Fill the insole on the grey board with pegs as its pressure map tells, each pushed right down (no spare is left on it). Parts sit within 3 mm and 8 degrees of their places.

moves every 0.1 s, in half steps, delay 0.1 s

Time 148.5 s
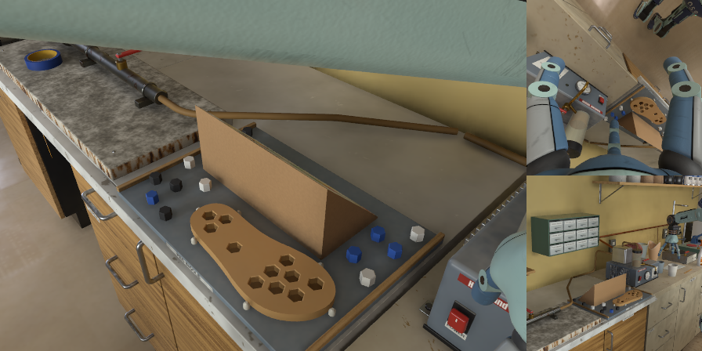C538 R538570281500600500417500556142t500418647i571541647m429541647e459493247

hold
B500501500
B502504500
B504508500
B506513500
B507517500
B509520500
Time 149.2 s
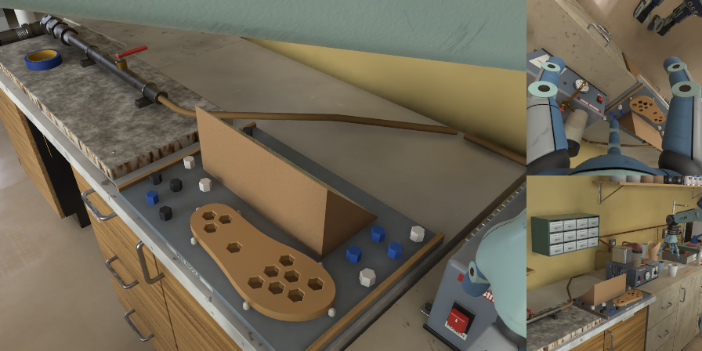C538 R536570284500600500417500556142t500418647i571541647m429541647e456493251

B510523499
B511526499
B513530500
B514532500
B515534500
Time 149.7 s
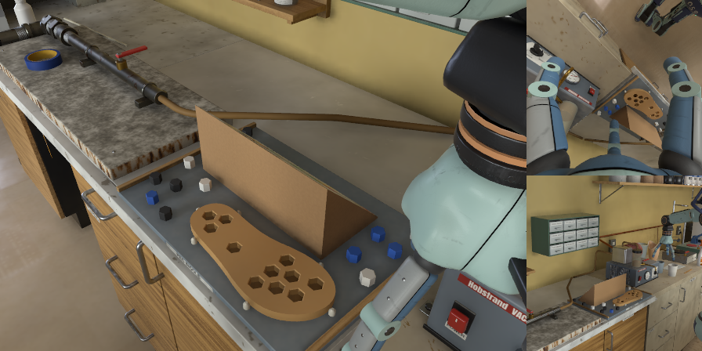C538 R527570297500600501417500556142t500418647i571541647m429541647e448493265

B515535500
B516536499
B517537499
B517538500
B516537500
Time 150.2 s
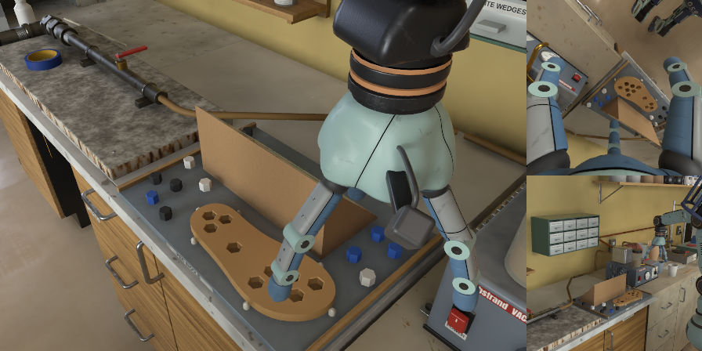C538 R516570316500600500417500556142t500418647i571541647m429541647e436493284

B516536499
B515535499
B515535500
B514532500
B514530500
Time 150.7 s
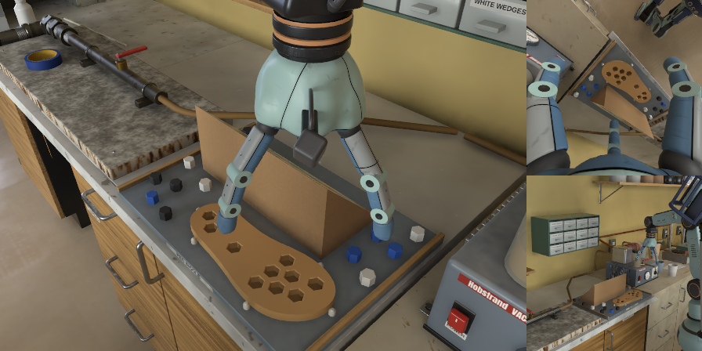C538 R504570334500600500417500556142t500418647i571541647m429541647e425493302

B512527499
B510524499
B509521500
B508518500
B506513500
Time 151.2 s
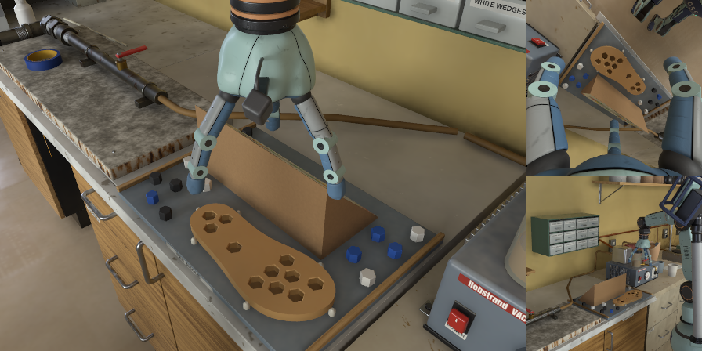C538 R496570347500600500417500556142t500418647i571541647m429541647e417493314

B504509500
B502505500
hold
hold
hold
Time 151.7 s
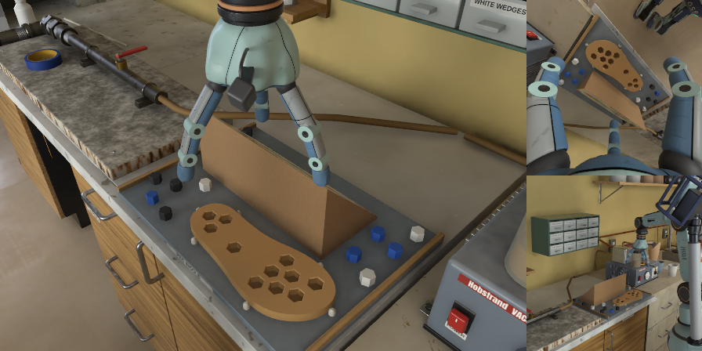C538 R494570350500600500417500556142t500418647i571541647m429541647e416493316

hold
hold
hold
hold
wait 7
R507504513500492500500t500503500i497498500m503498500
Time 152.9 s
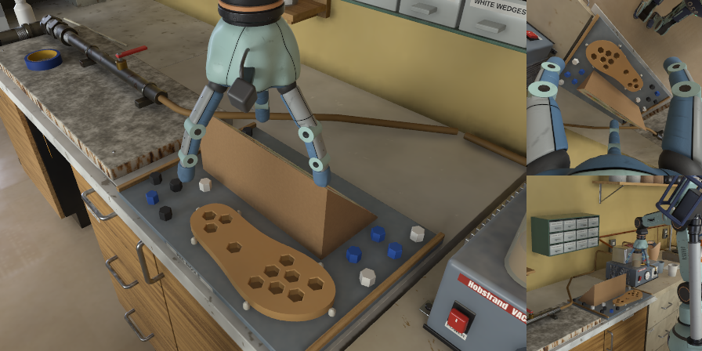C538 R494570350500600500417500556142t500418647i571541647m429541647e416493316

R514510528500484500500t500512500i490494500m510494500
R527520547500474500500i490494500m510494500
R536526563500466500500t500510499i491495499m509495499
R540530577500464500500t500506500i491495500m509495500
R541532582500464500500t500505500i490495500m510495500
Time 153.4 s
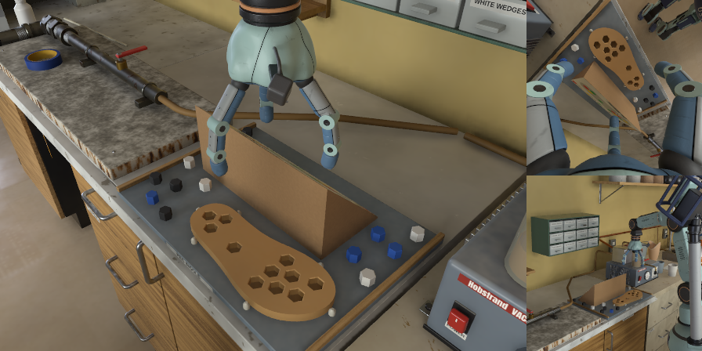C538 R501574362500600500407500536119t500432647i558533647m442533647e427497323

R543534583501464498500t500505500i490494500m510494500
R546534583501464498500t500507500i491495500m509495500
R546532583503464499500t500508500i496498500m504498500
R546532583503464499500t500508500i497498500m503498500
R545532584501464498500t500497500
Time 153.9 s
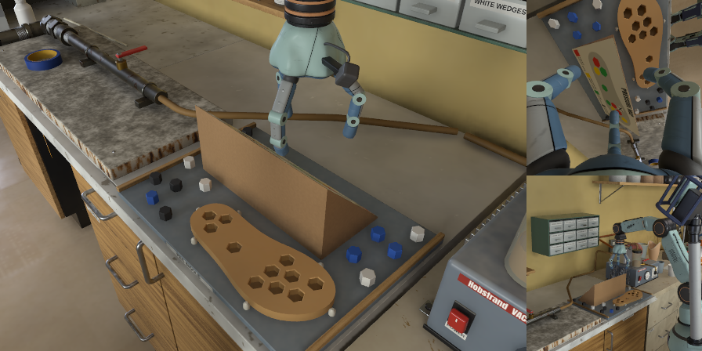C538 R513583385500600500400500503094t500442647i546527647m454527647e444510338

R544532582501464498500t500501500i491495499m509495499
R535526568502464501500t500504500i499500500m501500500
R525520546502466501500
R512510523501480498500t500504500
R503502506501494498500i502501500m498501500
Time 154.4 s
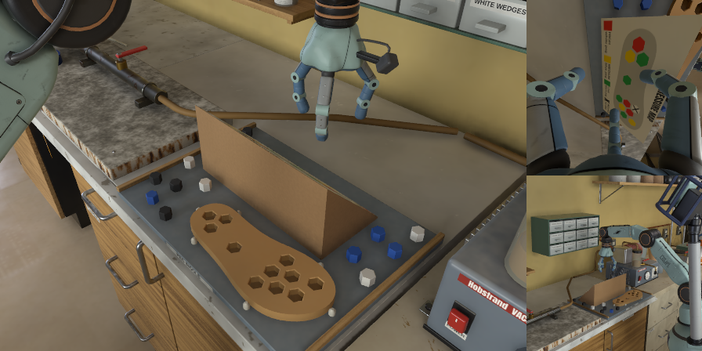C538 R522590402499600500405499470087t500447647i544526647m456526647e455525348

R500498500
hold
R498500499t500506500i495497500m505497500
R485500503500502500500t500512496i490494495m510494495
R467500507500504500500t500512494i490494494m510494494
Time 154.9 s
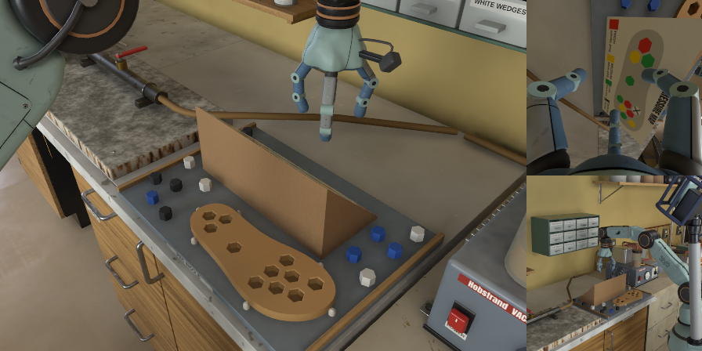C538 R522590403500600500405500470082t500451647i542525647m458525647e454524348

R442502509500508500500t500511490i489493488m511493488
R420504513500510500500t500512489i489494490m511494490
R404504515500510500500t500511492i490494493m510494493
R398504519500510500500i492495497m508495497
R395504519500512500500i496497499m504497499
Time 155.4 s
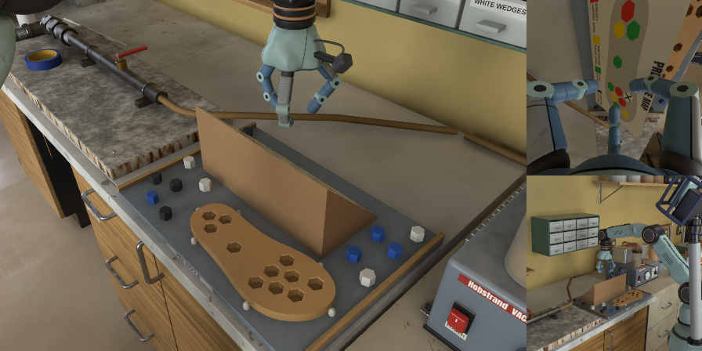C538 R502591406500600500403500477041t500471633i525514633m475514633e439512345

R396504518500512500500t500502500i497498500m503498500
R396504518500510500500t500497502i499499499m501499499
R396504518501510503500t500498500i495497498m505497498
R396506518501510503500t500504499i499500500m501500500
R396506518499510502500t500506498i497499499m503499499
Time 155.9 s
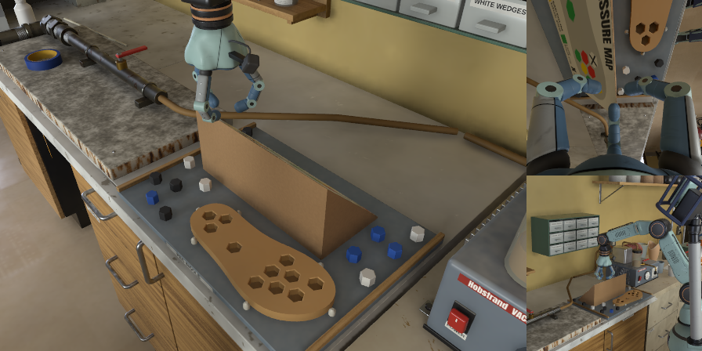C538 R473593411500600500401500488033t500471633i519511632m481511632e425503342

R396504518500510500500t500508497i494497497m506497497
R399510517500510500500t500501500i501501501m499501501
R424536513501510503500
R454566509501510503500
R474590506501512503500
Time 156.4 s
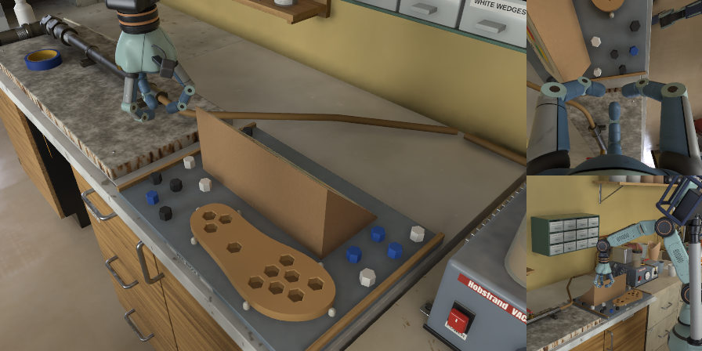C538 R448599414501600500400501497029t500477632i519511632m481511632e418501342

R482602504500512500500
R487602502500510500500
R490592501502510501500
R496556500
hold
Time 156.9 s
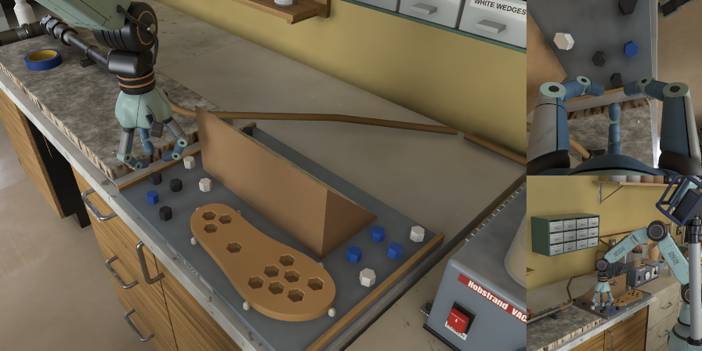C538 R444625415500600500400500508030t500476632i520512633m480512633e421508352

R501500498500500500500
hold
R500502500500502500500t500505500i496497500m504497500
R497516498500510500500
R496530495500516500500i495497500m504497500
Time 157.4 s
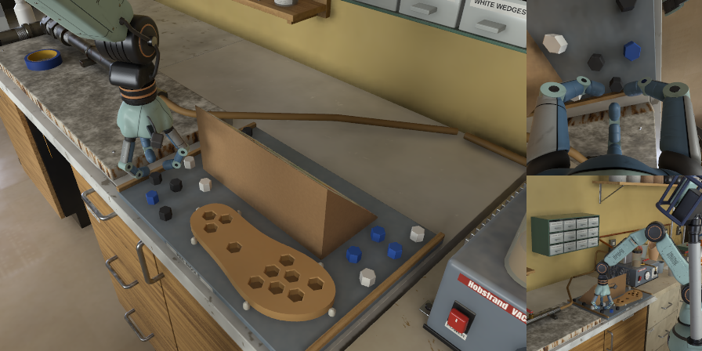C538 R444626415500600500400500510026t500479632i518511633m482511633e421508352

R497524498500512500500t500503501i495497500m505497500
R500510500t500503501i495497500m505497500
Rt500504500i495497500m505497500
Rt500505500i499500500m501500500
Rt500500499i498499498m502499498
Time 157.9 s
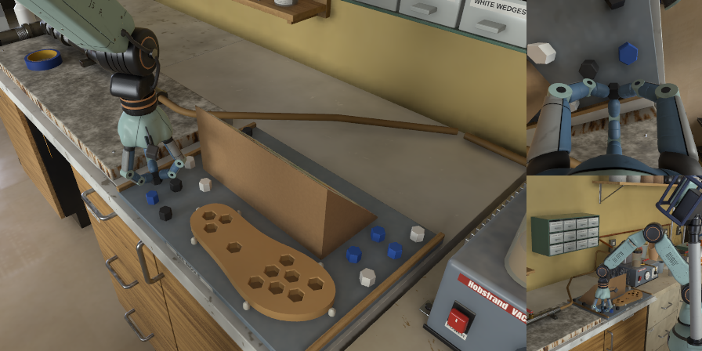C538 R443630415500600500401500516014t500484633i513507634m487507634e422509354

R500502500t500503497i494497495m506497495
hold
hold
R500486500i493496496m507496496
R500470500t500505497i492496495m508496495
R502460497500502500500m509496495
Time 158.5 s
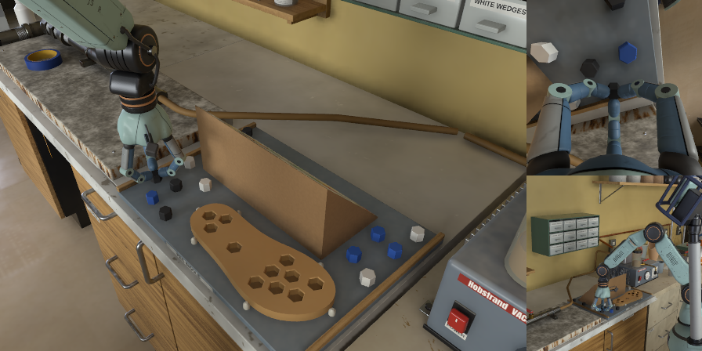C538 R443627415500600500401500516014t500484633i513507633m487507633e421508352

R507458495500504500500t500506496i491495494m509495494
R523470483500506500500
R539486467500506500500t500507496i489495493m511495493
R558496450500506500500
R573500440498508499500t500508495i488494492m512494492
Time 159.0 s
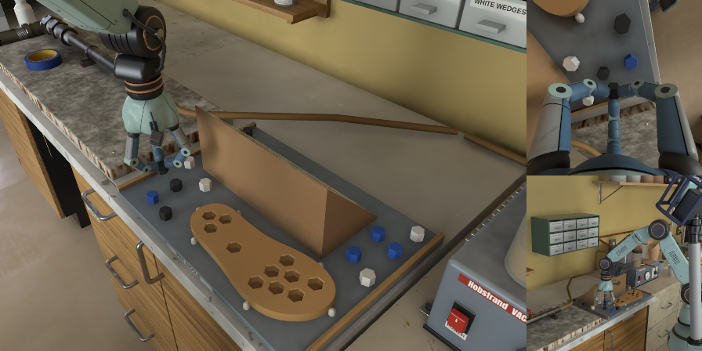C538 R452620407500600501402500521014t500484633i513507633m487507633e423504345

R577500435498508499500
R577500435500508500500
R577500435500508500500
R574500436498508499500
R561500447498508499500
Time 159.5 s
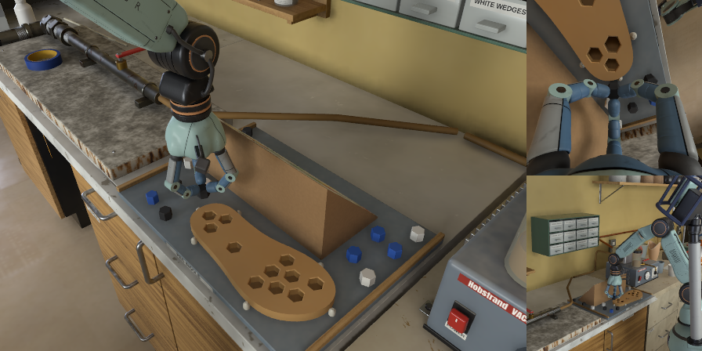C538 R473620390500600500404499529014t500484633i513507633m487507633e429503339

R544500463498506499500
R522500480498504499500
hold
hold
hold
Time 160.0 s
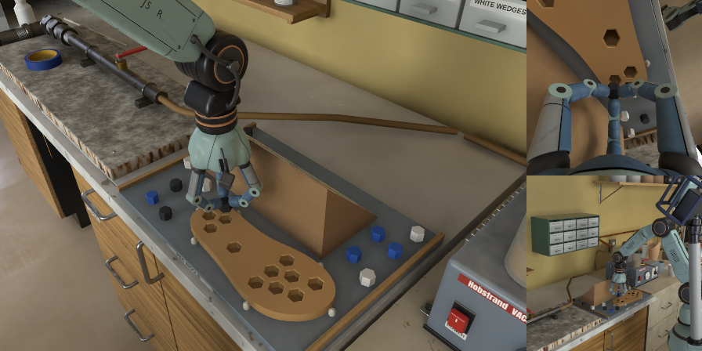C538 R479620385500600500405500532014t500484633i513507633m487507633e431503337

R498518499
R497534498
R498534499
R498526499
R498514499
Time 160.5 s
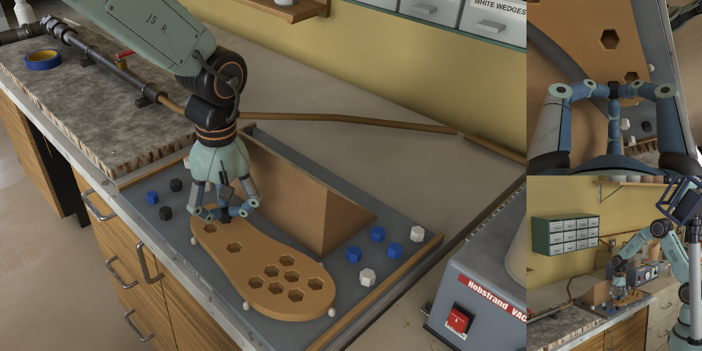C538 R479627384500600500405500532014t500484633i513507633m487507633e434506340

hold
R500504500
hold
R500506500
R500516500
R500526500
R500522500500500500500
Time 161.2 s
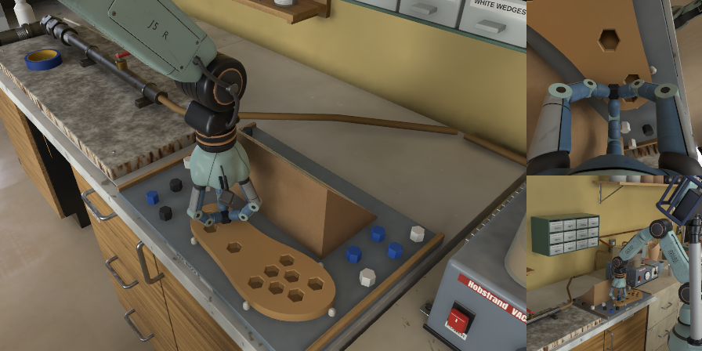C538 R479629384500600500405500532014t500484632i513507633m487507633e435506340

hold
hold
R500500500
R500492500
R500490500
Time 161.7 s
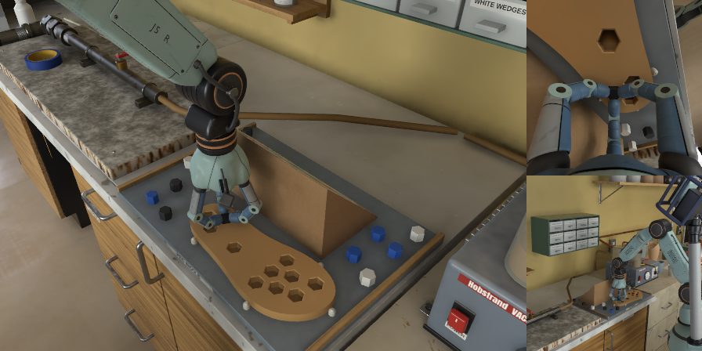C538 R479629384500600500405500532014t500484633i513507633m487507633e434506340

hold
hold
hold
R500502500t500504498i494497496m507497496
Rt500501500i499500500m501500500
R497488501500504500500t500498500i502501500m498501500
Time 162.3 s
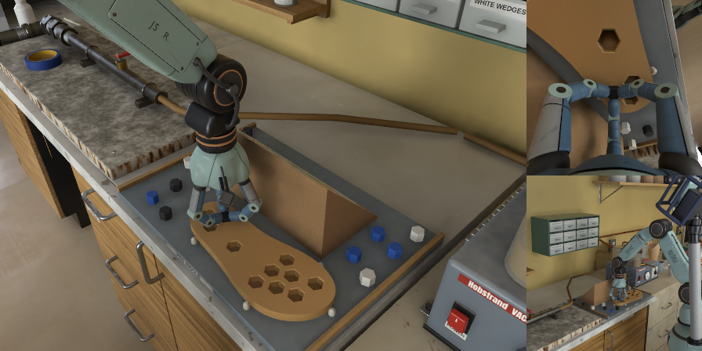C538 R479628384500600500405500532014t500484633i513507633m487507633e434506340

R491472504500508500500t500495500i504502500m496502500
R472474514500512500500t500492500i508505500m492505500
R450488525500516500500
R428498535500518500500
R409500543500516500500t500500499i502501499
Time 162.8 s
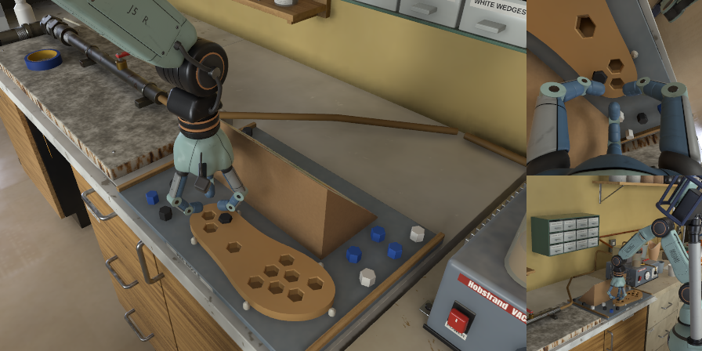C538 R468624389500600500410500544031t500476633i520511633m480512633e428503339

R400500547500516500500i500500499
R401500546502518501500
R421506539501518503500
R444512526501516503500
R472508514
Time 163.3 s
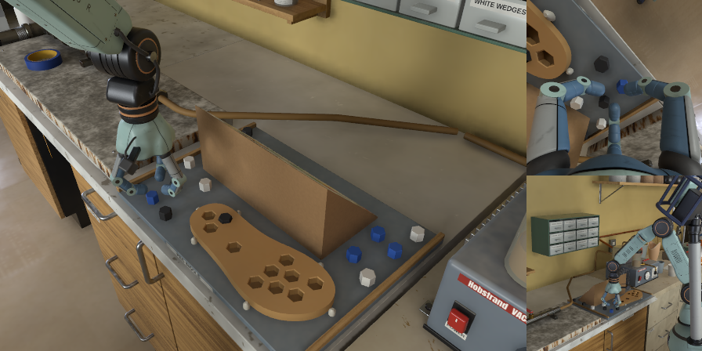C538 R446625400500600500418500557031t500477632i520512632m479512633e420502343

R491502504500504500500
hold
hold
R502520501502498501500t500505500i496498500m505497499
R502536501502496501500
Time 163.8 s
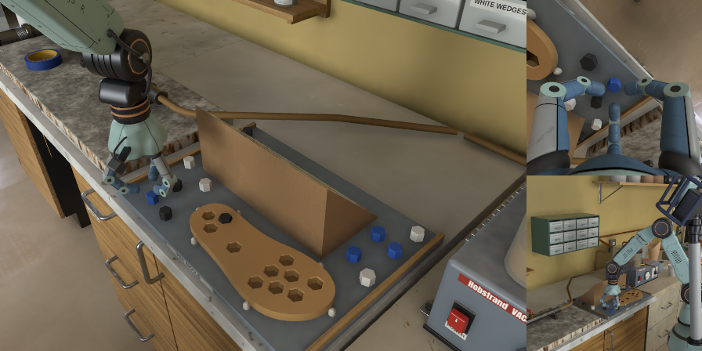C538 R444627401500600500419500558029t500478632i520511632m480512633e420503344

R500528500i496498500
R500512500t500503500i496498500m504498500
Rt500503500i496498500m504498500
Rt500503500i496497500m504498500
Rt500499500i500499500m500499500
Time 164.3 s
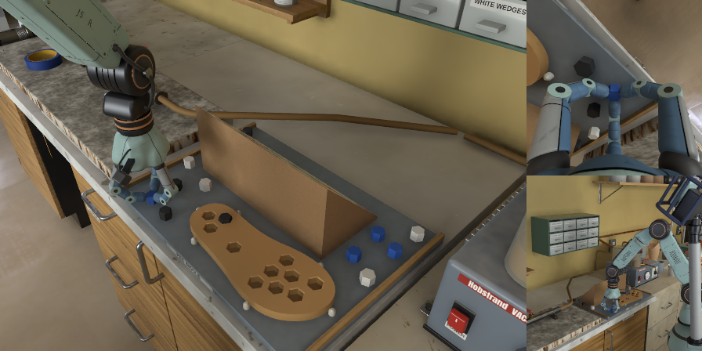C538 R445631401500600500418500557017t500484633i514508633m486508633e422505346

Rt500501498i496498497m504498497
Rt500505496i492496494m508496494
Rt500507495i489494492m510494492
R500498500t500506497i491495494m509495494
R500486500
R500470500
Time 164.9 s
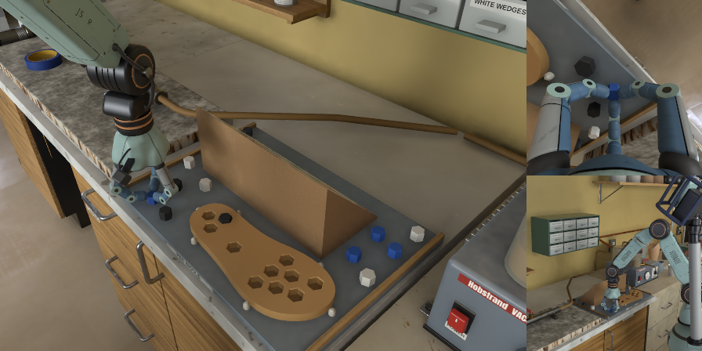C538 R445630401500600500418500557015t500484631i513507632m487507631e421504345

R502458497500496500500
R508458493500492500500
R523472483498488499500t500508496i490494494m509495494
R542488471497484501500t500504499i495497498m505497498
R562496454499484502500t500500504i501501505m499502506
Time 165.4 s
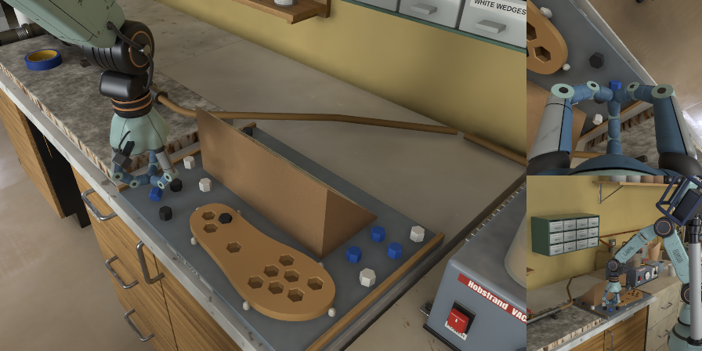C538 R448621398500600500414500551000t500490628i507503628m493503627e420501339

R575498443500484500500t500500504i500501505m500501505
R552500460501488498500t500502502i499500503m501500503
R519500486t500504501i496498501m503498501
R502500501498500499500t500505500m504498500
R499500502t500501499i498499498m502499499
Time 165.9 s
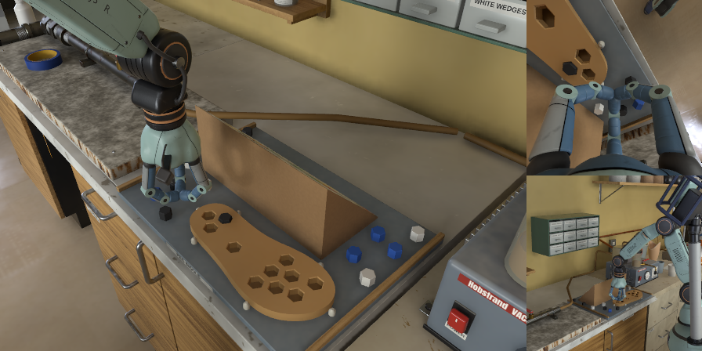C538 R460621389500600501410500543000t500492633i507504634m493504633e423500336

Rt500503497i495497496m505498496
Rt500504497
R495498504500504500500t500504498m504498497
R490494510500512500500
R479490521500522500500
